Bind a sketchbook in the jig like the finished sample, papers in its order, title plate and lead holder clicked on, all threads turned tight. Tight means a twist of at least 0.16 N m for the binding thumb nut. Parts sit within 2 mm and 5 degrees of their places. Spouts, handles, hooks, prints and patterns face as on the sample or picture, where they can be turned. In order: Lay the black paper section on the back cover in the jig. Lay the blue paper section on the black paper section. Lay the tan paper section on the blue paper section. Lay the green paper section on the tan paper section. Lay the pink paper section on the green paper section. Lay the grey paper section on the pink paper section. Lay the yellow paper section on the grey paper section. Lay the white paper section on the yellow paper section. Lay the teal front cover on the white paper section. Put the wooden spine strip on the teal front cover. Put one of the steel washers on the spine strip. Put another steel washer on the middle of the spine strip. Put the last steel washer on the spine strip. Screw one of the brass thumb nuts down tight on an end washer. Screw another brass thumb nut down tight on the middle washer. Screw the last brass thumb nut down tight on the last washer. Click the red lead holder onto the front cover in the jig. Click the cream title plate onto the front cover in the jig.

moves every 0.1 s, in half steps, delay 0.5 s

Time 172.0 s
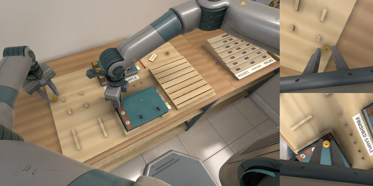C557 R486657335500600500539500592023e559560366 L405668345500600500448500415038e433582265

R503498500500660500500
R503498500500660500500
R503498500500660500500
R503498500500658500500
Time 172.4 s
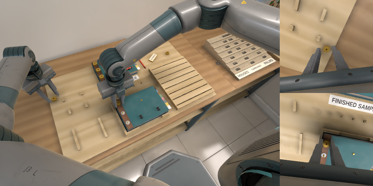C557 R486657335500600500594500533023e559559366 L405668345500600500448500415038e433582265

R504498501500658500500
R506498499500658500500e495492493
R506498499500660500500
R504498498500660500500
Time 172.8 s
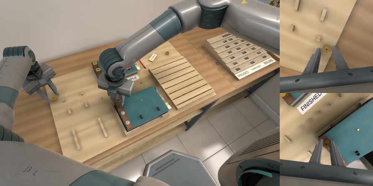C557 R486657335500600500588500452023e559559366 L405667345500600500448500415038e433582265

R504498498500660500500
R504498498500658500500
R504498498500658500500
R504498498500658500500e492490494
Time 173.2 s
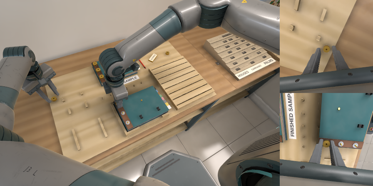C557 R486657335500600500524500403023e558557365 L405667345500600500448500415038e433581266

R504498498500660500500
R504500498500660500500
R504500498500660500500
R504500498500658500500
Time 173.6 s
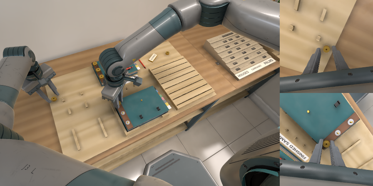C557 R486657335500600500444500417023e558556365 L405668345500600500448500415038e433580266

R504500498500658500500
R504500498500652500500
R504500498500614500500
hold
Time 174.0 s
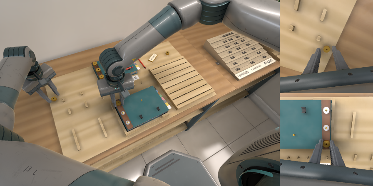C557 R486657335500600500401500486023e557553364 L405668345500600500448500415038e433582265

hold
hold
hold
hold
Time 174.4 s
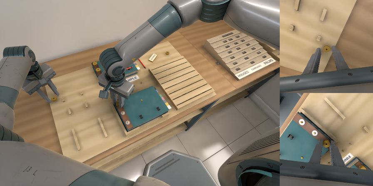C557 R486658335500600500422500563023e556551363 L405667345500600500448500415038e433582265

R503500500500456500510
R503498500500412500508
R503498500500374500500
R503496500500358500500
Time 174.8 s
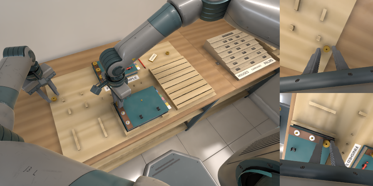C557 R486658335500600500436500577023e556551363 L405668345500600500448500415038e433582265

R503498500502352501500
R503498500502350501500
R503498500500348500500
R503498500500348500500
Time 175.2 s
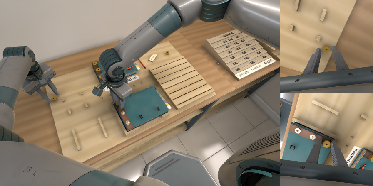C557 R486658335500600500420500560031e557552363 L405668345500600500448500415038e433582265

R503498500500348500500
R503498500500348500500
R503498500500348500500
R503498500500350500500
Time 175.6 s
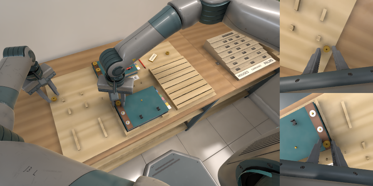C557 R486658335500600500401500487031e557555364 L405668345500600500448500415038e433582265

R503498500500350500500
R501498498500350500500e503508500
R503498500500348500500
R503498500500348500500
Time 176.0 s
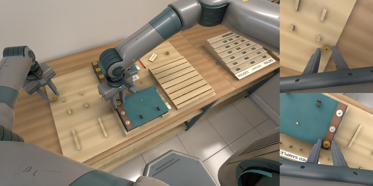C557 R486658335500600500440500420031e558557365 L405668345500600500448500415038e433582265

R504498498500348500500
R504498498500350500500
R504498498500350500500
R503498500500350500500
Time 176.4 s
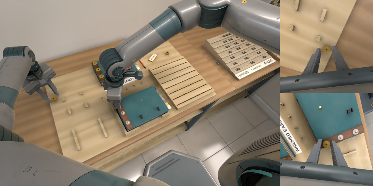C557 R486658335500600500515500401031e559558365 L405667345500600500448500415038e433581265

R503498500500348500500
R501498498500348500500
R501498498500348500500
R501498498500348500500
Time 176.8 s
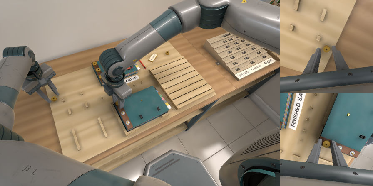C557 R486658335500600500581500442031e559559366 L405668345500600500448500415038e433581266

R503496500500350500500
R503496500500350500500
R503498500501350498500
R504498498501348498500
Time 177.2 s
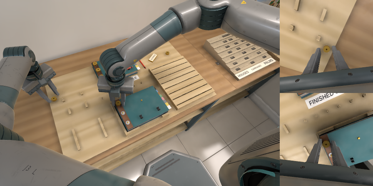C557 R486658335500600500598500517031e559560366 L405668345500600500448500415038e433581266

R504498498500348500500
R504498498500356500500
R503498500500392500500
R503498500500444500484
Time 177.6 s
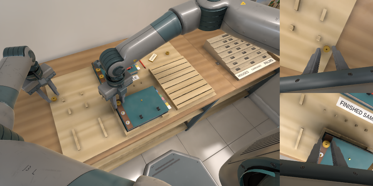C557 R486658335500600500557500582031e560561366 L405668345500600500448500415038e433581266

R501498498500518500500
R501498498502582501500e494496495
R501498498502626501500
R503498500502646501500
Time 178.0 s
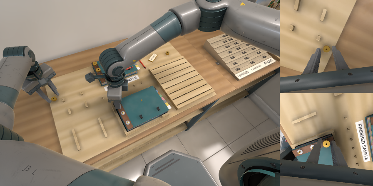C557 R486658335500600500483500598031e560562366 L405668345500600500448500415038e433581266

R503498500500654500490
R503498500500658500500
R503498500500660500500
R503498500502660501500
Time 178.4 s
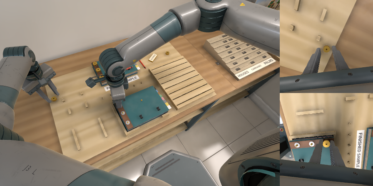C557 R486658335500600500490500599022e559561366 L406668345500600500448500415038e433582265

R503498500502658501500
R503498500502658501500e498496496
R503498500500658500500
R503498500499660502500
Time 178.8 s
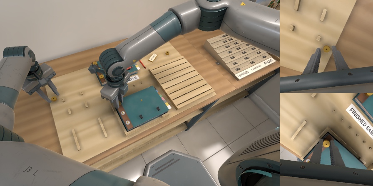C557 R486658335500600500564500577022e559561366 L405668345500600500448500415038e433582265

R504498501500660503500
R504498501502660501500e494494495
R504498501502658501500
R506498499500658500500
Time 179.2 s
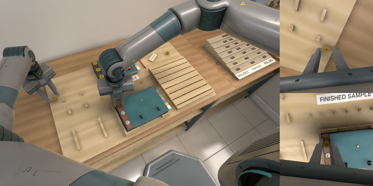C557 R486658335500600500600500504022e559560366 L405667345500600500448500415038e433581265

R506500499500658500500
R506500499500660500500
R506500499500660500500
R506500499500660500500e495490493
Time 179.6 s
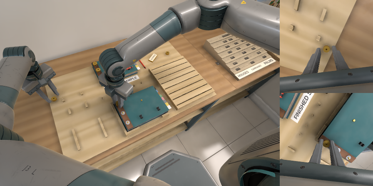C557 R485658335500600500570500428022e559559366 L405668345500600500448500415038e433582265

R506500499500660500500
R506500499500660500500
R504500498500660500500
R504500498500658500500
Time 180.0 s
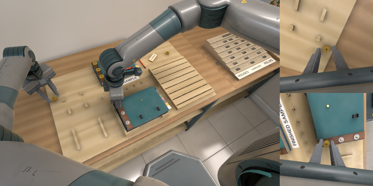C557 R485658335500600500494500400022e559558365 L405668345500600500448500415038e433582265

R504500498500658500500
R504500498500658500500
R504500498500660500500e492488491 Le502502507
R504500498500652500500
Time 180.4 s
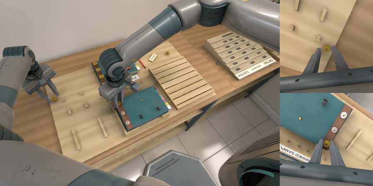C557 R485658335500600500422500438022e558556365 L405667345500600500448500415038e433581266

R504500498500612500500
R504500498500568500500
hold
hold
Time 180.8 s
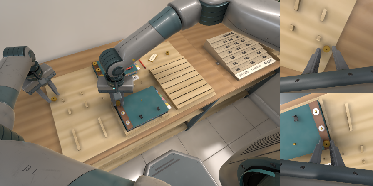C557 R486658335500600500401500516022e557554364 L406668345500600500448500415038e433581266

hold
hold
R504500498500452500510
R504500498500406500509
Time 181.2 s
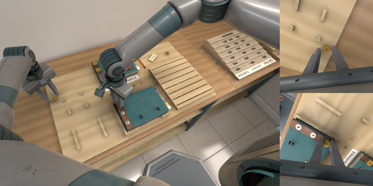C557 R486658335500600500426500567022e556552363 L406668345500600500448500415038e433581266

R502500497500366500500
R502500497500348500500
R504500498500342500500
R504500498500340500500
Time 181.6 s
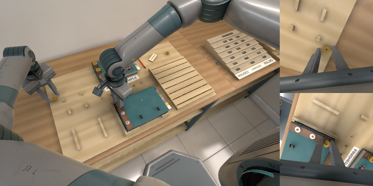C557 R486658335500600500428500569022e556552363 L405668345500600500448500415038e433581266

R504498498500340500500
R501496498500340500500
R501496498500340500500
R501498498500340500500
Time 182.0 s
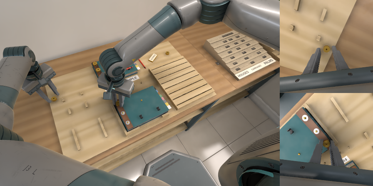C557 R486658335500600500401500513026e557554364 L405668345500600500448500415038e433581266

R503498500500340500500
R503498500500342500500
R503498500500342500500
R503498500500342500500
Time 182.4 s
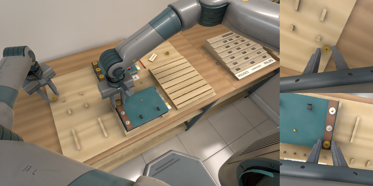C557 R486658335500600500425500434031e558557365 L405668345500600500448500415038e433581265

R503498500500340500500
R503498500500340500500
R503498500500340500500e497508498
R504498498500342500500
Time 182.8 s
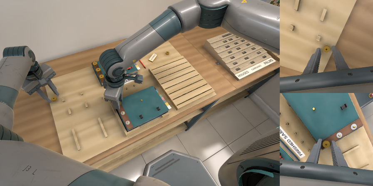C557 R486658335500600500499500400031e559558365 L405668345500600500448500415038e433581265

R504498498500342500500
R504498498500342500500
R503498500500342500500
R503498500500340500500
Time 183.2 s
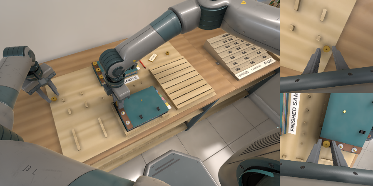C557 R486658335500600500573500432031e559560366 L405668345500600500448500415038e433581265

R503498500500340500500
R503498500501340498500
R503498500501342498500
R503498500500342500500
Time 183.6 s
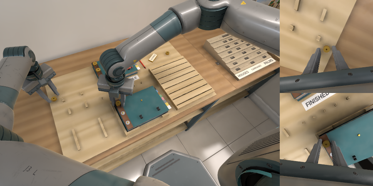C557 R486658335500600500600500508031e559560366 L405668345500600500448500415038e433581265

R501498498500342500500e498502496
R503498500500348500500
R503498500502386501500
R504498498500440500483
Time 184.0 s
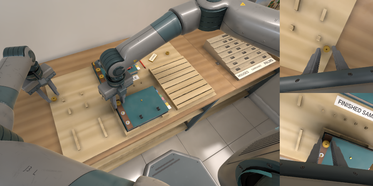C557 R486658335500600500560500580031e560562366 L405668345500600500448500415038e433581265

R504498498500516500500
R503498500500582500500
R503498500500626500500
R503498500500648500500
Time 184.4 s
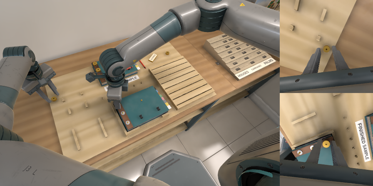C557 R486658335500600500483500599031e560561366 L405667345500600500448500415038e433581266

R503498500500656500500
R503498500500658500500
R503498500500658500500e494498495
R503498500500658500500
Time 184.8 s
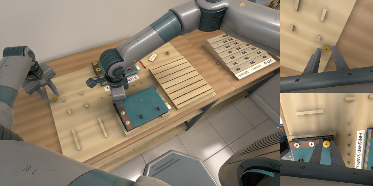C557 R486658335500600500489500599023e560561366 L405668345500600500448500415038e433581266

R503498500500658500500
R503498500502660501500
R503498500502660501500 L503496500
R503498500502660501500
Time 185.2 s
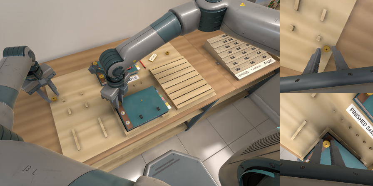C557 R486658335500600500564500577023e559561366 L405668345500600500448500415038e433581266

R503498500500660500500
R504498501500660500500e498494496
R504498501500660500500 Le504504511
R506498499502660501500
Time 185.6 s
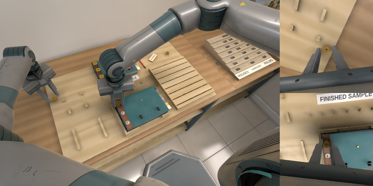C557 R486658335500600500600500504023e559560366 L405668345500600500448500415038e433582265

R506498499502660501500
R506498499502660501500e492494494
R506498499500660500500
R506498499500658500500
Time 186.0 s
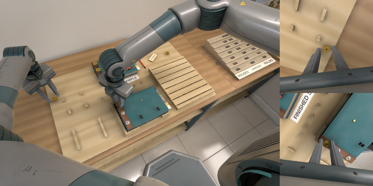C557 R485658335500600500570500429023e559559366 L405667345500600500448500415038e433581266

R506498499500658500500
R504498498500660500500
R504498498500660500500
R504498498500660500500e492488491
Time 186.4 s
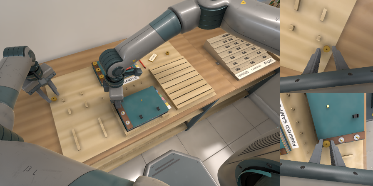C557 R485658335500600500494500400023e558558365 L405668345500600500448500415038e433582265

R504498498500660500500
R504498498500660500500
R504498498500660500500
R504498498500652500500
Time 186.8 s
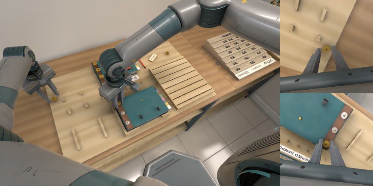C557 R485658335500600500422500437023e558557365 L405668345500600500448500415038e433582265

R504498498500614500500
hold
hold
hold
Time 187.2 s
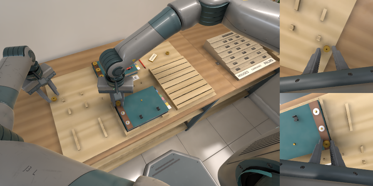C557 R486658335500600500401500516023e557554364 L405667345500600500448500415038e433582265

hold
hold
R504498498500456500510
R504498498500408500508
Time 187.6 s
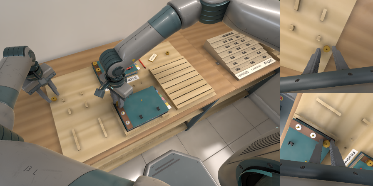C557 R486658335500600500426500567023e557553364 L405668345500600500448500415038e433582265

R503498500500368500500
R503498500500352500500
R503498500500346500500
R503498500500344500500
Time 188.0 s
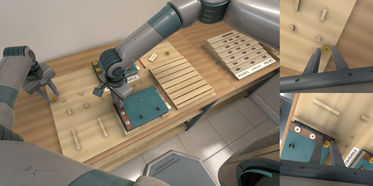C557 R486658335500600500427500569025e557553364 L405668345500600500448500415038e433582265

R503498500500342500500
R501498498499342502500
R501498498499342502500
R503498500500342500500e498512499
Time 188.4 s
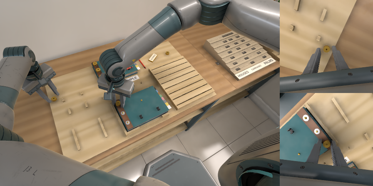C557 R486658335500600500401500511031e557555364 L405668345500600500448500415038e433582265

R503498500500342500500
R503498500500342500500
R503498500500342500500
R503498500500342500500
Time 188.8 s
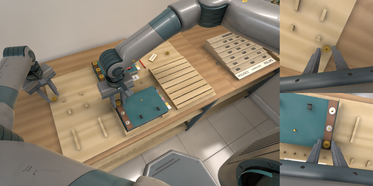C557 R486658335500600500424500434031e558558365 L405668345500600500448500415038e433582265

R503498500500342500500
R503498500500342500500e503508500
R504498498500342500500
R503498500500342500500
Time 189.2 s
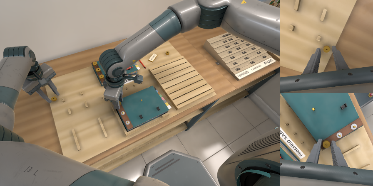C557 R486658335500600500497500400031e558559365 L405668345500600500448500415038e433582265

R504500498500342500500
R503498500500342500500
R503498500500342500500
R501498498500342500500
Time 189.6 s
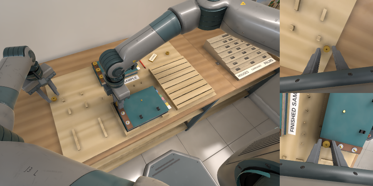C557 R486658335500600500572500431031e559560366 L405667345500600500448500415038e433581266

R501498498500342500500
R501496498500342500500
R503496500500342500500
R504498498500348500500
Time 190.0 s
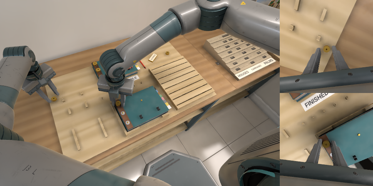C557 R486658335500600500600500507031e559561366 L405668345500600500448500415038e433581266

R504498498500388500500
R504498498500440500483
R503498500500514500500
R503498500500576500500
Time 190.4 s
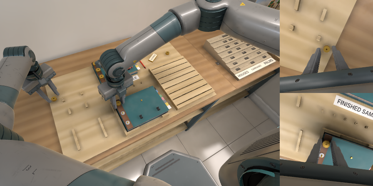C557 R486658335500600500562500578031e560562366 L405668345500600500448500415038e433581266

R503498500500618500500e494496495
R503498500500638500500
R503498500500646500490
R503498500500648500500
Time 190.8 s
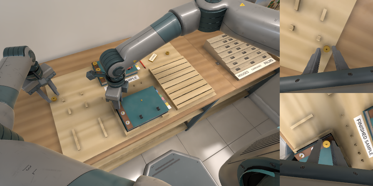C557 R486658335500600500512500599023e560562366 L405668345500600500448500415038e433581266

R503498500500650500500
R503498500500650500500
R503498500500650500500
R503498500500650500500
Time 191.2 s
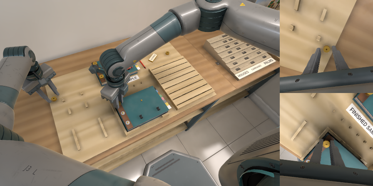C557 R486658335500600500563500578021e559561366 L406668345500600500448500415038e433582265

R504500501500650500500
R504500501500650500500
R504500501500652500500e492496494
R504500501500652500500
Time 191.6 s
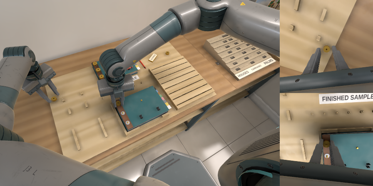C557 R486658335500600500599500511021e559561366 L405668345500600500448500415038e433582265

R504500501500652500500
R506500499500644500500
R506500499500606500500
R504500498500564500500
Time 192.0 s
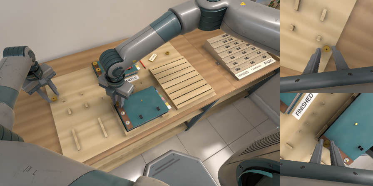C557 R486658335500600500578500438021e559560366 L405668345500600500448500415038e433582265

R503498500500532500490
hold
hold
hold
